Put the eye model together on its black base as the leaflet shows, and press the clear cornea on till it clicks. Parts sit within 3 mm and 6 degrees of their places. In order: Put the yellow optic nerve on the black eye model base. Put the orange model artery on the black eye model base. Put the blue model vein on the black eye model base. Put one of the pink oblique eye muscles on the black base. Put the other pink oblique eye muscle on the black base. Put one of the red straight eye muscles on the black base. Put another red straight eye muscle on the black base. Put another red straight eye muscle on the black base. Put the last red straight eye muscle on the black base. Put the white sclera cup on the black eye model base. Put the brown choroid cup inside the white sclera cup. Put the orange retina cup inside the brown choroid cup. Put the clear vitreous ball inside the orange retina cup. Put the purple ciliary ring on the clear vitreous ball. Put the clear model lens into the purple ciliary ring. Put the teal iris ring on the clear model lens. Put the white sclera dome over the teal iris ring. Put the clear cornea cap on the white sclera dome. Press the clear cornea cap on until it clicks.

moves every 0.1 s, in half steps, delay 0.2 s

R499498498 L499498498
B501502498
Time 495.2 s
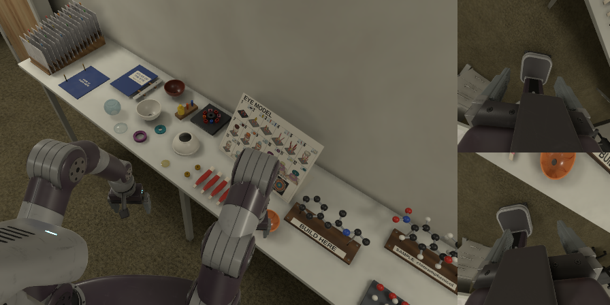C553 R526770365500600499600500499094e518646345 L429758382500600501600500499094e417642345

B504506493
B507511486
B511517479
B515524471
B519530464
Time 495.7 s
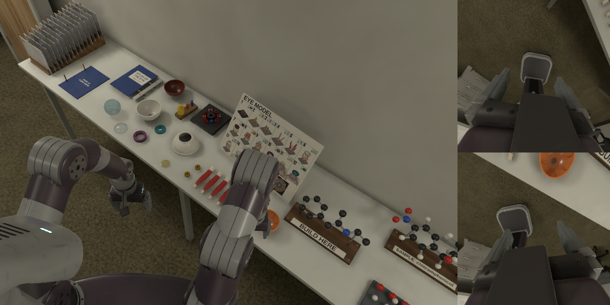C553 R525770364499600499600501495094e516646345 L429758385500600501600500495094e416642349

B522534459
B526538453
B530543446
B532547441
L496500501 B534550437
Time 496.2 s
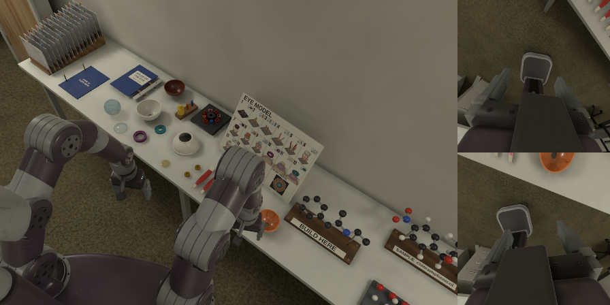C553 R519770364499600499598500480094e508646347 L428758400500600501598500479094e409642367

B537554433
B540556430
B541558428
B542559425
B543561423
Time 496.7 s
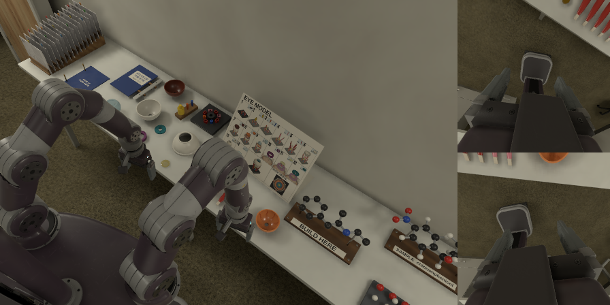C553 R511770367499600499590500456094e496646353 L431758424501600501590500456094e405642396

B544561422
B543561423
B542560424
B541559426
B541557428
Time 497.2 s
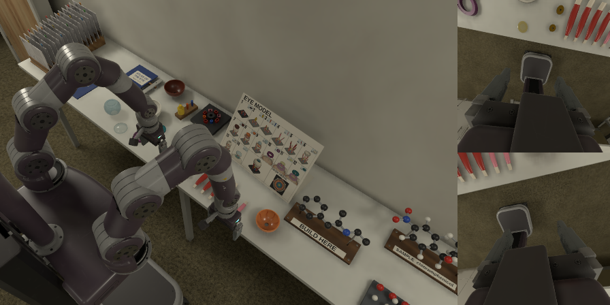C553 R503770372499600500574500433094e484646362 L442758449501600500574500433094e409642429

B539555431
B537553434
B534550438
B531546443
B528542448
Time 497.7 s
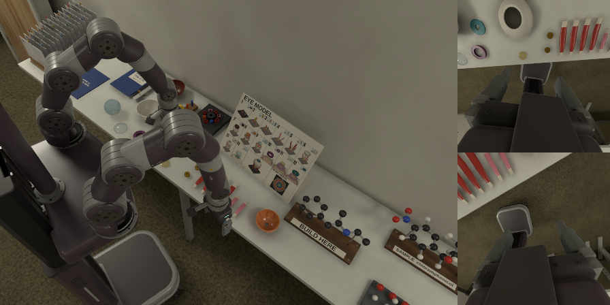C553 R497770378499600500555500416094e477646373 L457758468501600500555500416094e421642457

B526538452
B522532459
B518527466
B514522474
B511517480
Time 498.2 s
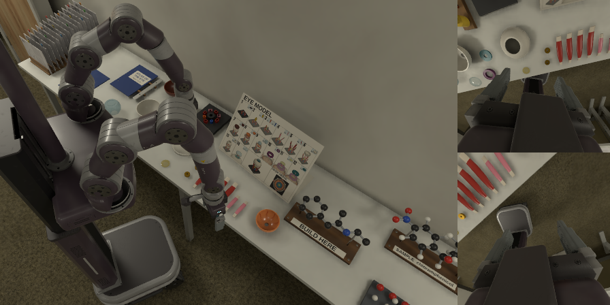C553 R494770382499600500541500409094e473646381 L470758478501600500540499408094e432642472

L497498497 B507511487
hold
hold
hold
hold
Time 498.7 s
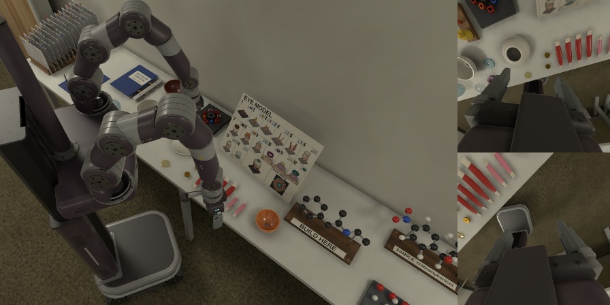C553 R493770383499600500537500407094e472646383 L473758480501600500536500407094e435642476

hold
hold
hold
hold
hold
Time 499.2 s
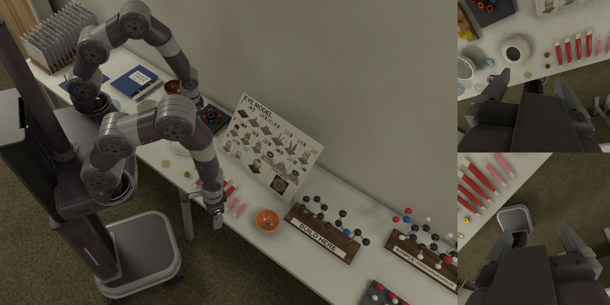C553 R494770383499600500537500407094e473646383 L473758480501600500537500407094e435642476

L495504508500498500500
L491510521500494500492
L487520539500490500500
L482530556501486502490
L475538571501482502500
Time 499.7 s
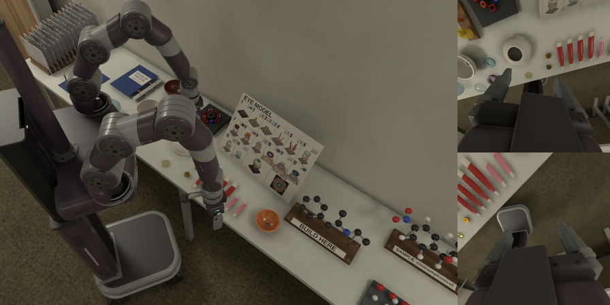C553 R493770383499600500537500407094e473646383 L472760484501600500540500408086e436643479

L472544581500478500492
L472548587499476498500
L472548587502476499492
L472548587502478499500
L472546585502478499493
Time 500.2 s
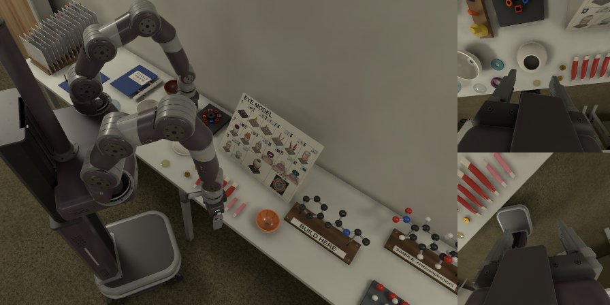C553 R493770383499600500537500407094e473646383 L466772505500600499557499418062e439652494

L472546587502476499500
L472548587502476499497
L472548587502478499500
L474546584502478499500
L475542577503480501500
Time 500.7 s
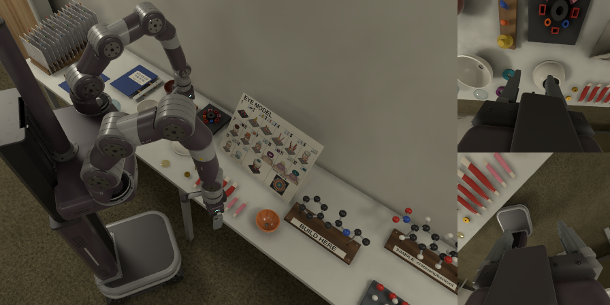C553 R493770383499600500537500407094e473646383 L459785527500600499573499431052e437664512

L477536566503482501500
L486526548502488499500
L490514531502492499500
L495504515
L497500503502498499500
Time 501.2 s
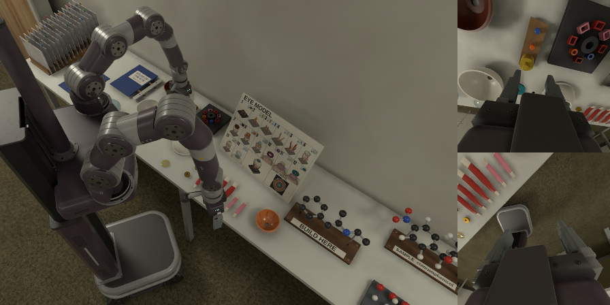C553 R493770383499600500537500407094e473646383 L455794543500600499581500442052e434673523

hold
hold
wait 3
L499496498
hold
hold
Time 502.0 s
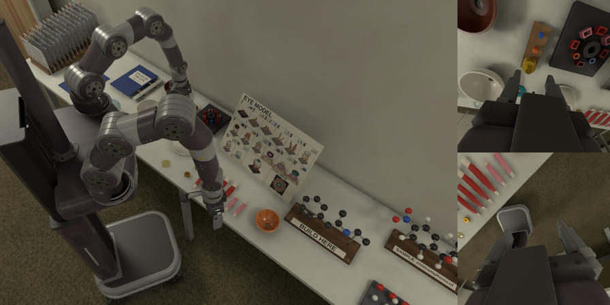C553 R493770383499600500537500407094e473646383 L455794543500600500582500443052e434673523

L497498499
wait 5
L496502501
L491506505
L489516510
L489528510
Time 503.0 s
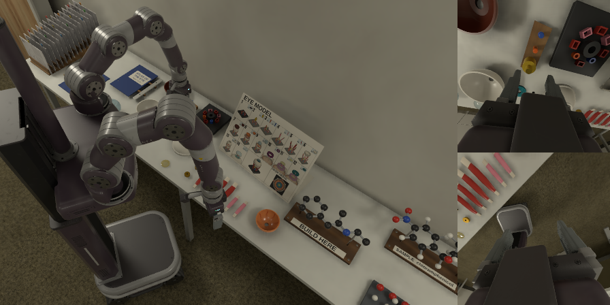C553 R493770383499600500537500407094e473646383 L454795544500600500582500443052e433674523

L492540507
L494546502500502500500
L498544501
L498534501
L497522499
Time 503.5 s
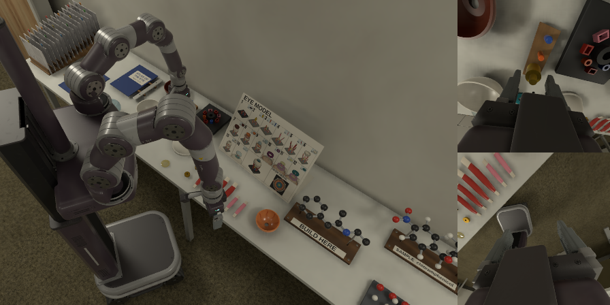C553 R493770383499600500537500407094e473646383 L453805546500600500581500442052e434684526

L499510498502500499474
L499504498
hold
hold
hold
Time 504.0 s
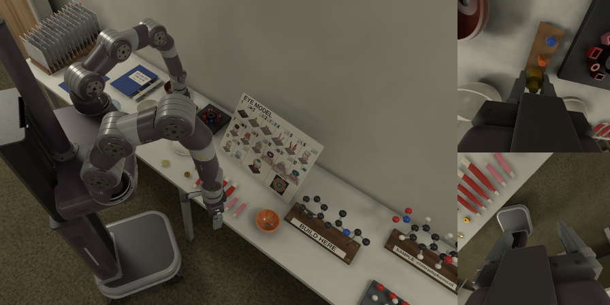C553 R493770383499600500537500407094e473646383 L453809546500600500581500442032e434687527

hold
L497494499500500500490
L497488499
L500478500
L499468498
L499458498
L499454498
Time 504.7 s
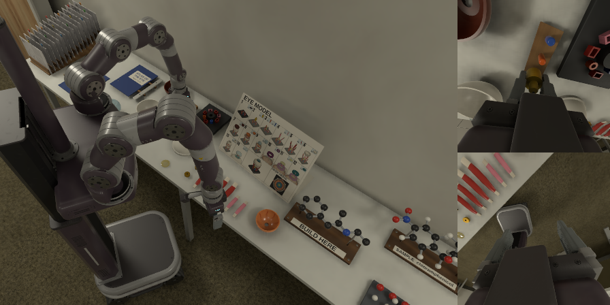C553 R493770383499600500537500407094e473646383 L453806546500600500581500442032e434683526

L506456498
L513462495500502500500
L535472491500508500500
L554484484498512501500
L578494480500516500500
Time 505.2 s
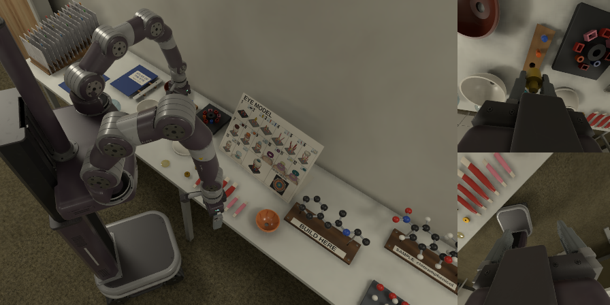C553 R493770383499600500537500407094e473646383 L455795545500600500581500441032e434675523

L589504476500520500500
L597508475499522498500
L597508475499520498500
L587506476501518497500
L573506479501516497500
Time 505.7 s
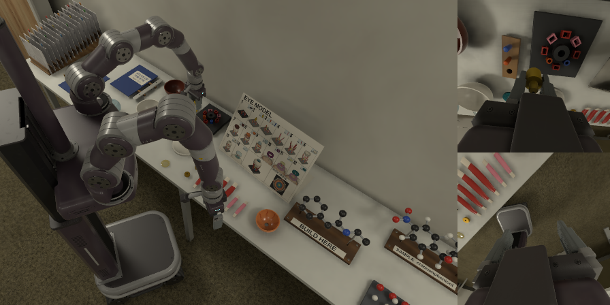C553 R494770383499600500537500407094e473646383 L477796539499600500570500428032e445682515

L550506486499512498500
L531504491499508498500
L514500497
hold
hold
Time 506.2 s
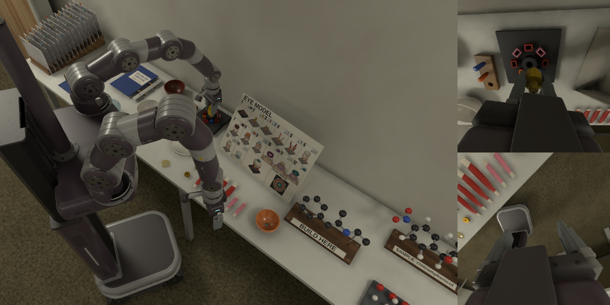C553 R493770383499600500537500407094e472646383 L492797535500600500561500421032e450689511

hold
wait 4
L495500504
L493504509
L490508514
L489510517
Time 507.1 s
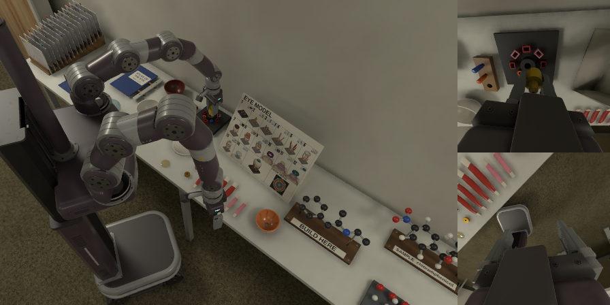C553 R493770383499600500537500407094e472646383 L492797535500600500561500421032e450690512

L492512514
L494512507
L496510501
L498506501
hold
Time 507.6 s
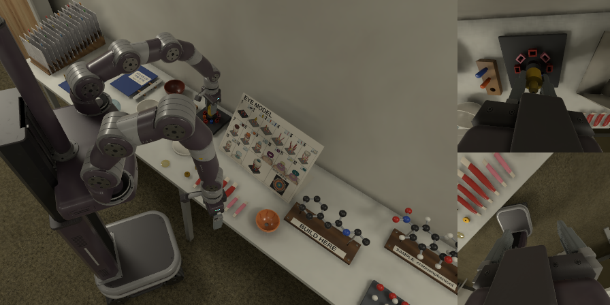C553 R493770383499600500537500407094e472646383 L490801539500600500561500421032e449693513

hold
hold
L497502499
L497506499
L497510499
L500512500
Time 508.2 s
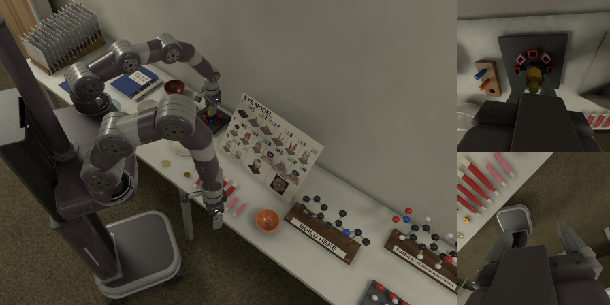C553 R493770383499600500537500407094e473646383 L490802539500600500561500421032e449694513

L500510500
L497506499500500500512
L497502499
hold
L500490500
